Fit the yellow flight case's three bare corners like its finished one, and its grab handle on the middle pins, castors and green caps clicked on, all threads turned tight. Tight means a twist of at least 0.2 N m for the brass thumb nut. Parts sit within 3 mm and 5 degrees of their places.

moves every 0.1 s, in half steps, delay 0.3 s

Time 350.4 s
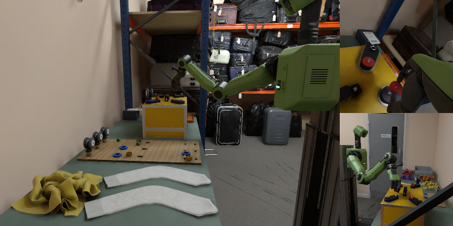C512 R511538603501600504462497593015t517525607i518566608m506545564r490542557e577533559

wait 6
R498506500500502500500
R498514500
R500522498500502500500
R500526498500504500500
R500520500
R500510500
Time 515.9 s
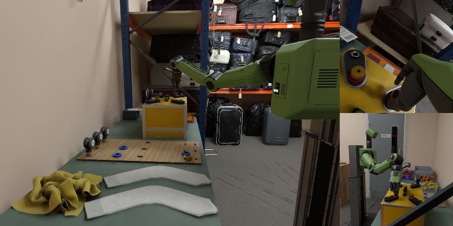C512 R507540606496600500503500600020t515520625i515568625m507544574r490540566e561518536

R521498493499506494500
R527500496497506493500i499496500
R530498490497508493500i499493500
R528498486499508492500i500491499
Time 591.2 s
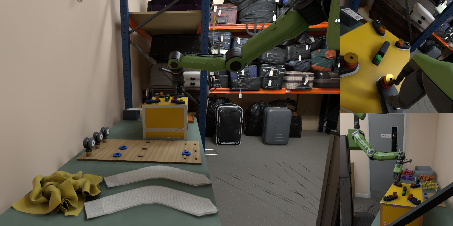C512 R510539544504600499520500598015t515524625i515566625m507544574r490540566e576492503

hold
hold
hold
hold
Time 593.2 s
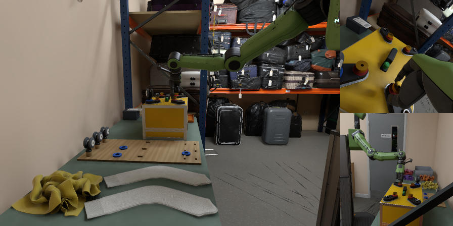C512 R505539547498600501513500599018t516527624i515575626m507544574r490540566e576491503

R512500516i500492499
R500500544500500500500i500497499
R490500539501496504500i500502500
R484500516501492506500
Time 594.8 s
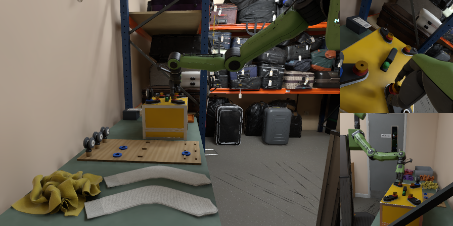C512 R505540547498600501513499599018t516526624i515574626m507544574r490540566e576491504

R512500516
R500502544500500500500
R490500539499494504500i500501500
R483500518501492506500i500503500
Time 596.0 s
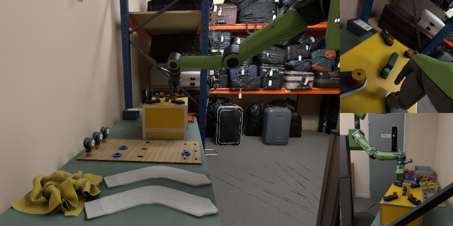C512 R503540552495600501510500600016t517525625i515569625m507544574r490540566e574488504

R521500493499510492500
R525500492497510492500t498498500i499493499
R528500488497510490500i500491499
R525498483499510492500i500490499
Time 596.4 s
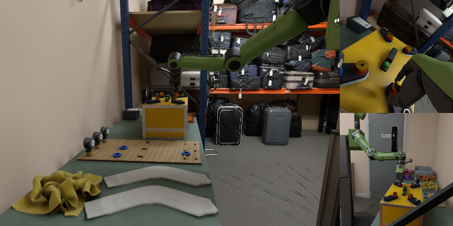C512 R505540547498600501513500599018t516526624i515575626m507544574r490540566e576491503

R514498488
hold
R502500502498500498500i500501500
Ri500503500
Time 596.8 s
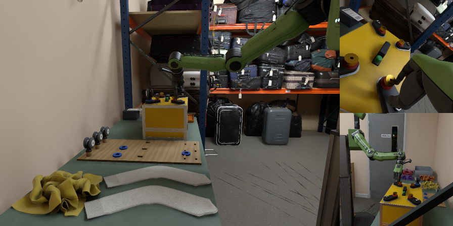C512 R510539544504600500520499598015t515525624i515567625m507544574r490540566e577492503

hold
R499500504
R498500526
R495500546502498502500
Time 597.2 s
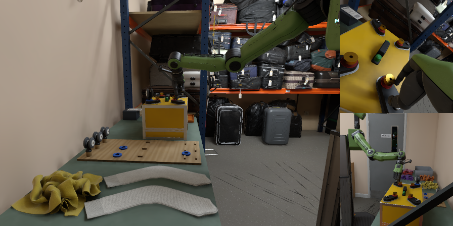C512 R511540544505600499520500598016t515525624i515567625m507544574r490540566e577492503

R489500537501494506500
R484500516501494506500
R479498505501492508500t502502500
R475498506503490508500t505504500
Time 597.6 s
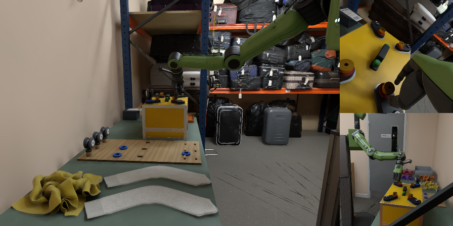C512 R510540551504600500519500598017t514524624i515568625m507544574r490540566e576489504

R474500510503490510500t507506500
R476500511501492508500t507508499
R488502484t505510499
R500500458500500500500t502507499
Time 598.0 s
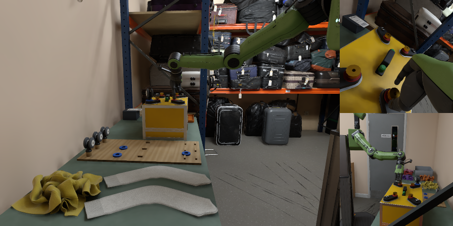C512 R505539552498600501512500599022t512519625i515568625m507544574r490540566e575488504

R512500461500504498500t499501500
R517498480499508494500t498498500
R523500491499510492500t498497500i500498500
R525500492499510492500i500494499
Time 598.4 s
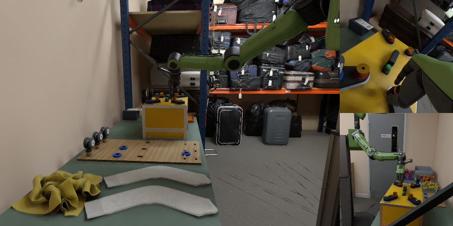C512 R503540548496600501510500599013t518528624i515569625m507544574r490540566e575490503

R526500488497510492500i500492499
R524498487497508492500t499499500i500491499
R512500516i500492499
R500502544500500500500i500496500
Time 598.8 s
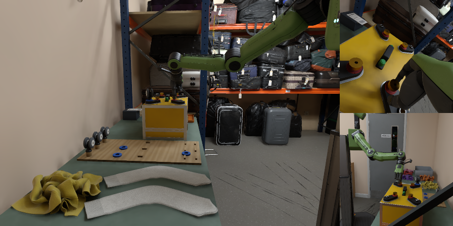C512 R508540546501600500517500599018t516525624i515574626m507544574r490540566e577491504

R490500539499496504500i500501500
R486500516501494506500i500503500
R479498505503492508500t502503500i500503500
R477498505503490508500t505505500
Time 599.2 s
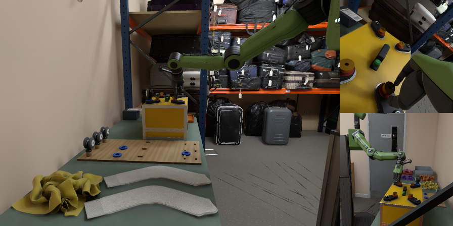C512 R509540551503600499518500598017t513522624i515566625m507544574r490540566e575489504

R474500510501490508500t506507500
R474500510501492508500t506508500
R486500486t505510499
R500500458
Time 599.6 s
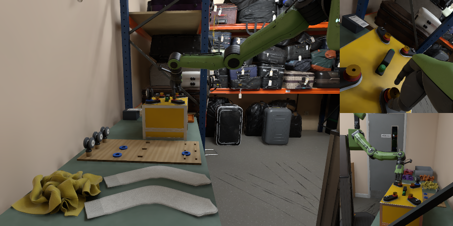C512 R506540552498600500512500599022t512519625i515568625m507544574r490540566e575489504

R512500461501504496500t499500500
R519498481499508494500t498497500
R523500493499510492500t497497500
R525500492499510492500t498498500i499493499
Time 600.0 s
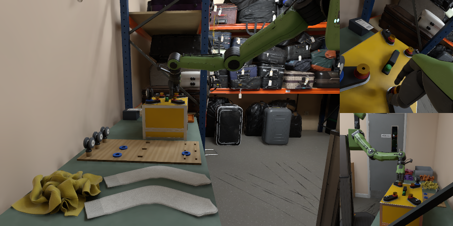C512 R504540547496600501511500599014t518528624i516571625m507544574r490540566e576491503

R526498486497510492500i499492499
R524498487497510492500i500491499
R512500516i501492499
R500502544500500500500i500497500
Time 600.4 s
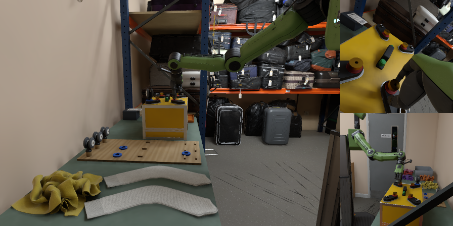C512 R508540546501600500517500599018t515525624i515574626m507544574r490540566e577491504

R490500539501494504500i500502500
R486500516501492506500
R481498507501492508500t502502500
R475498506501492508500t505504500
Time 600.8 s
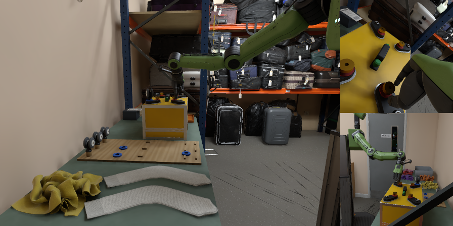C512 R510540551503600499519500598015t514524624i515566625m507544574r490540566e576489504

R472500510503490508500t507506500
R474500510503490508500t507508499
R488500484t505510499
R500500456500502500500
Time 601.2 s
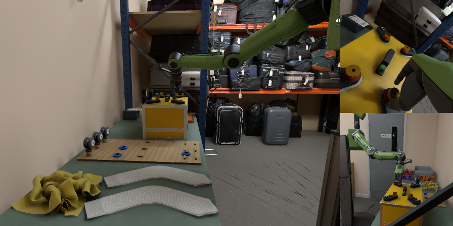C512 R505540552497600500511500599022t513519625i515568625m507544574r490540566e574488504

R512500461499506496500t499500500
R517498482499506494500t497497500
R523500493499508492500
R525500492499510492500
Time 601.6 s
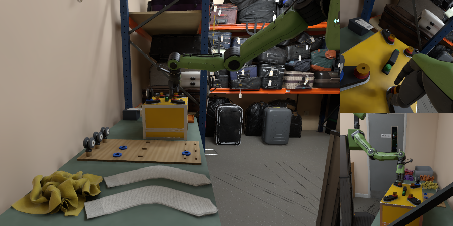C512 R503540547496600500511500599013t518528624i515569625m507544574r490540566e575490503

R528500486499510492500i500492499
R525498483499510492500i500491499
R514498488499506494500i500492499
Ri500496500
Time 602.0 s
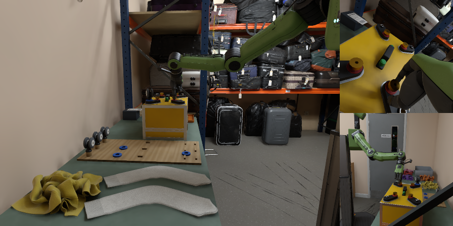C512 R509540546502600500517500598018t515525624i515573625m507544574r490540566e577492504

Ri500501500
R502500502i500503500
Ri500503500
hold
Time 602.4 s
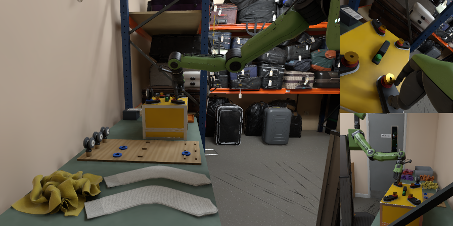C512 R510540544504600500520499598015t515525624i515566625m507544574r490540566e577492503

R498500514
R496502540500498502500
R493500546499496504500
R486500524501494506500
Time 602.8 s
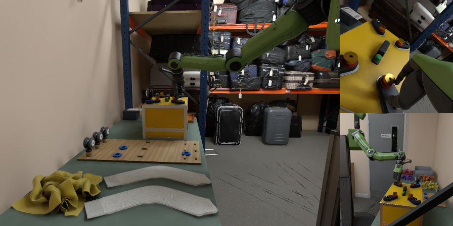C512 R511540544504600500520500598016t515525624i515568625m507544574r490540566e577492503

R481498507501492508500
R477498505503492508500
R475500508503492508500t505505500
R474502514501490510500t506507500
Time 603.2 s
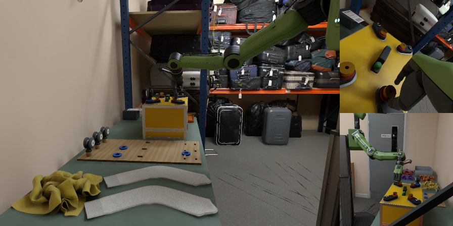C512 R509540551502600500517500599020t511521624i515568625m507544574r490540566e575489504

R480500499501494506500t506509499
R495500467t503509499
R507500454500502498500t500503499
R516498470499506496500t498499500
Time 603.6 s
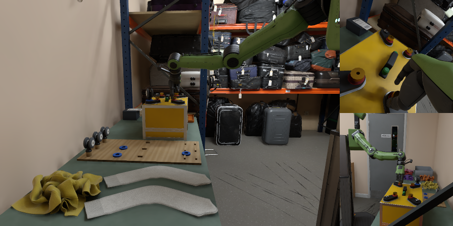C512 R503540552495600500510500600017t517524625i515568625m507544574r490540566e574488504

R520498489499508494500t498497500
R525502494499510492500
R528500490497510490500i499492499
R527498484497510490500i500491499
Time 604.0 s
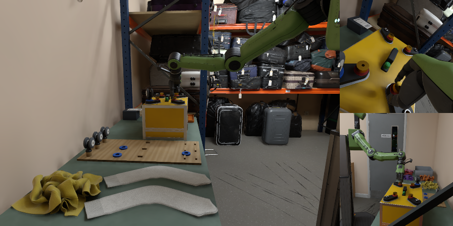C512 R505540547497600501513500599017t516527624i515575626m507544574r490540566e576491503

R516498500i500492499
R505500535i500494500
R495500546500498502500i500499500
R486500526499494506500i500502500
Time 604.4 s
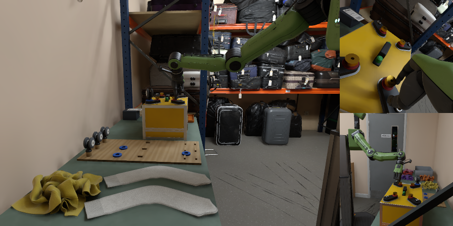C512 R510540545503600500519500598016t516525624i515569625m507544574r490540566e577492503

R482500510501492508500t500501500i500503500
R479498505503492508500t503504500
R475500508503490508500t505506500
R474502512501490510500t506508500
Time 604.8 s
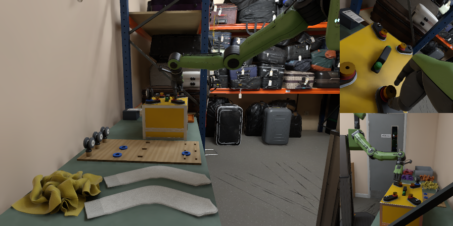C512 R508540551502600499517500599020t512521624i515567625m507544574r490540566e575489504

R480502499501494506500t506510499
R494500469t503509499
R507498454500502498500t500503499
R516498470499506496500t498498500
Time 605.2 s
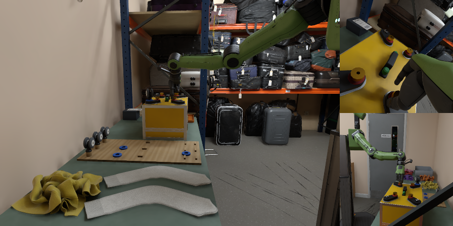C512 R503540553495600500510500599018t516523625i515568625m507544574r490540566e574488504

R520500489499508494500t498497500
R525502494499510492500
R528500490497510492500t499498500i500493499
R527498484497510490500i500491499
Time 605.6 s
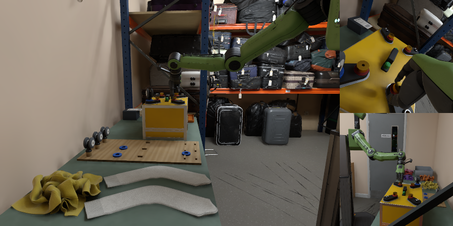C512 R505540547498600501513500599018t516526624i515575626m507544574r490540566e576491504

R518498501499508494500i500491499
R505500533500502498500
R495500546500498502500i500499500
R486500528499494506500i500503500
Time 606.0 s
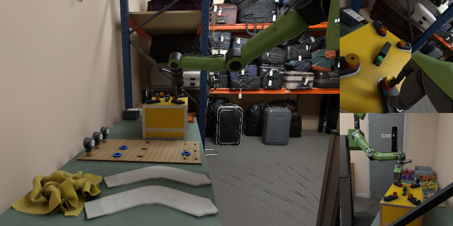C512 R510540545503600500519500598016t515525624i515569625m507544574r490540566e577492503

R480498509501492508500
R479498505503490508500t503504500
R477500509503490508500t505506500
R474502512501490510500t506508500
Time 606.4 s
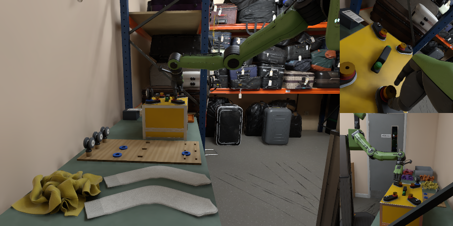C512 R508540552501600499517500599020t511520624i515567625m507544574r490540566e575489504

R480500499t506510499
R495500467t503510499
R507500454500502498500t500503499
R516498472501506496500t498498500
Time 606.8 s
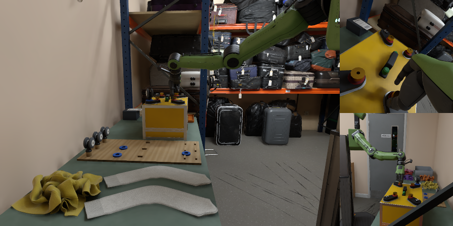C512 R503540553495600500510500600018t516523625i515568625m507544574r490540566e574488504

R520498491499508494500t498496500
R525500494497510492500
R526500488497510490500i500493499
R527498484499510490500i500491499
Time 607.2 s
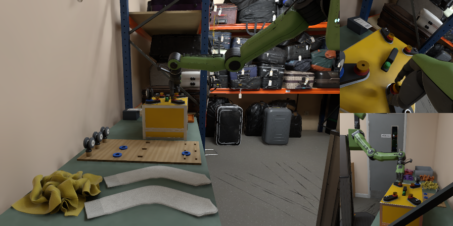C512 R505540547497600501512499599017t516527624i515574626m507544574r490540566e576491503

R520498487499508494500i500491499
Ri500493499
R502502500i500499500
Ri500503501
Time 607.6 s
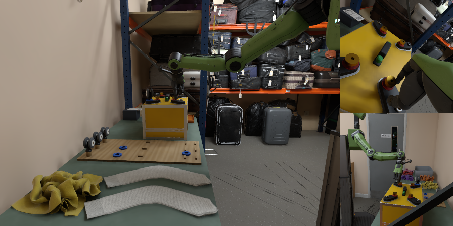C512 R511540544504600500520500598016t516525624i515567625m507544574r490540566e577492503

hold
Ri500502500
R500498502
R498500526500498500500
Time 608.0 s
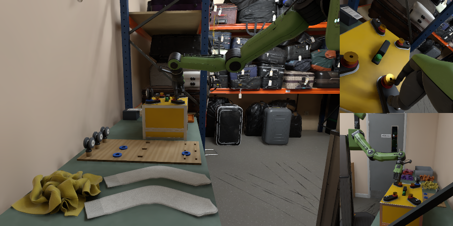C512 R511540545504600499520500598016t516525624i515567625m507544574r490540566e577492503

R497500548500496502500
R491498537501496504500
R484498514501494508500
R477498505503492508500t501503500
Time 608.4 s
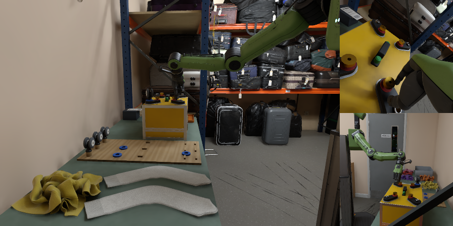C512 R510540548504600499520500598016t516525624i515568625m507544574r490540566e576491504

R475500506503490508500t504505500
R474500510501490508500t506507500
R475500508501492508500t506509500
R486500484t505510499
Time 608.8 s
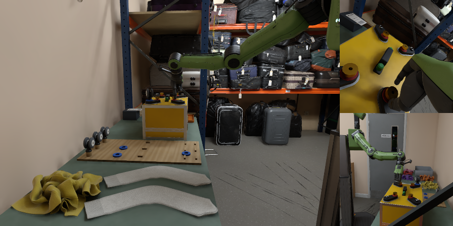C512 R506540552499600500513500599022t511519625i515568625m507544574r490540566e575489504

R500500458t502507499
R512500461501504496500t500501500
R519498482499508494500t498497500
R523500493499510492500
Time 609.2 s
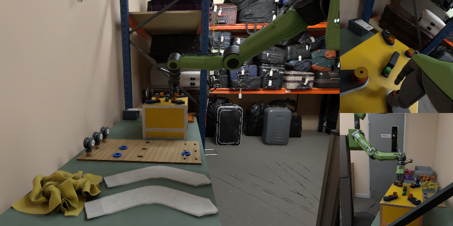C512 R503540549495600501510500600013t517528624i515568625m507544574r490540566e576490503

R525500492499510492500i499494499
R526500486497510492500t499499500i499492499
R524498487497510492500i500491499
R512498516i501492499
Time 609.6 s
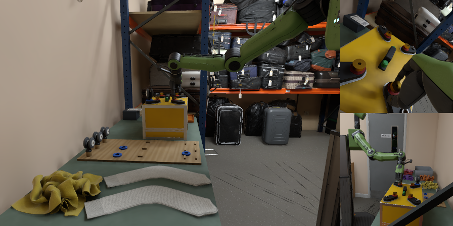C512 R507540547499600501515499599019t516526624i515575626m507544574r490540566e576491504

R500500544500500500500i501498500
R490502539499494504500i500502500
R485500518501492506500
R481498505503492508500i500502500
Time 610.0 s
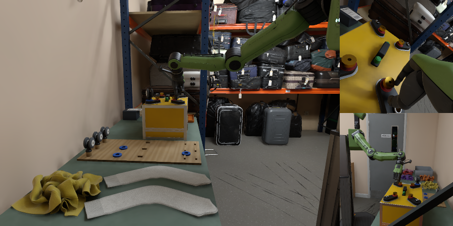C512 R510540548504600500520500598015t515525624i515566625m507544574r490540566e576491504

R477498507503492508500t504505500
R474500510501490508500t506506500
R474500510501490508500t506508499
R486502484t505510499
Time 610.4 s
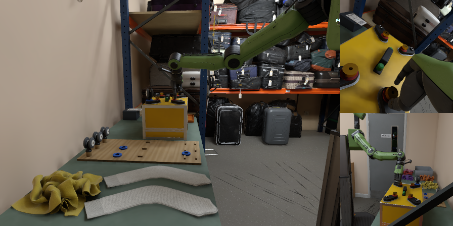C512 R507540551499600500514500599021t511520625i515568625m507544574r490540566e575489504

R500500458500502500500t502507499
R512498461500506498500t499501500
R519498481501506494500t498497500
R523500493499508492500i499498500
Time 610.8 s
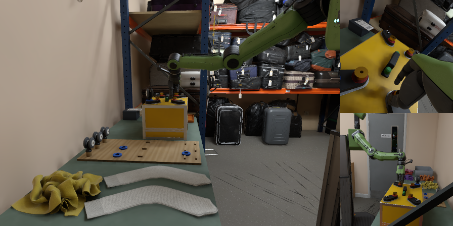C512 R503540549495600500510500599013t517528624i515568625m507544574r490540566e575490503

R525500492497510492500i499494499
R526500486497510492500t499499500i499492499
R524498487497510492500i500491499
R512498516i501492499
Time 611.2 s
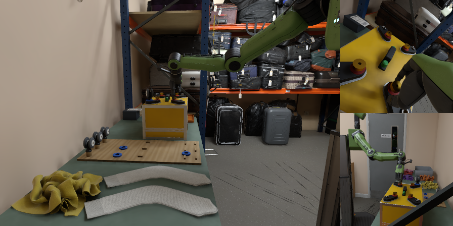C512 R507540547499600501515499599019t516525624i515575626m507544574r490540566e576491504

R502500545500500500500i501496499
R490500539501494504500i500501500
R483500518501492506500i500503500
R481498505501492508500t502502500i500503501
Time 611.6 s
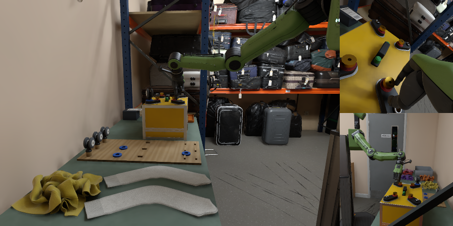C512 R510540548504600500520500598015t515525624i515566625m507544574r490540566e576491504

R477500505503492508500t505505500
R472500510503490508500t506506500
R474500510501490508500t507508500
R486500486t506510499
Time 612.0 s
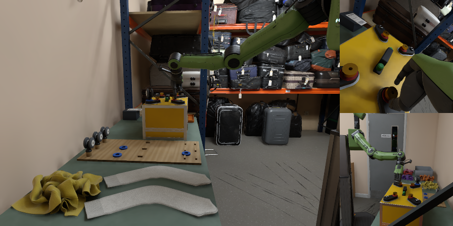C512 R507540551499600500514500599021t510520624i515569625m507544574r490540566e575489504

R500500458500502500500t503508499
R512500461501506496500t499500500
R519498481499506494500t498497500
R521500493499508492500t497497500i499497499
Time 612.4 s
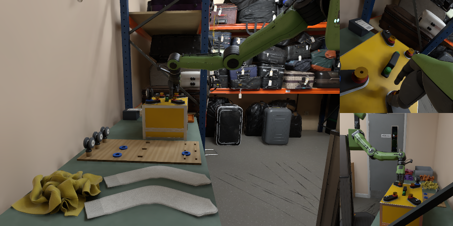C512 R503540549495600501510500599013t518528624i515569626m507544574r490540566e575490503

R525502492499510492500i499493499
R528500486497510492500t499499500i499491498
R525498483497510492500i500491498
R514498488499506494500i500492498
